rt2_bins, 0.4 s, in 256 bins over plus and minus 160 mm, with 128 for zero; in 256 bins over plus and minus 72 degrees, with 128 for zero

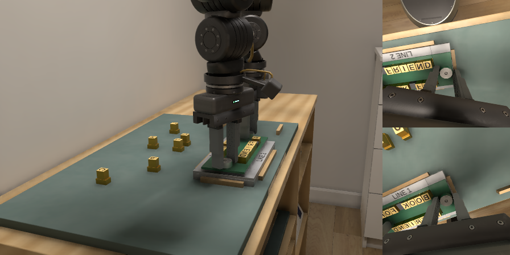R 411 -59 58, 0 0 -100, -11 -99 0, 30. L 398 119 58, 0 0 -100, 32 95 0, 30. Base. Camera 165 732 307, 42 -86 -28, -90 -43 -3

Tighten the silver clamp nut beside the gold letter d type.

0 128 128 128 128 128 212 185 128 128 128 128 128 211 185 128 128 128
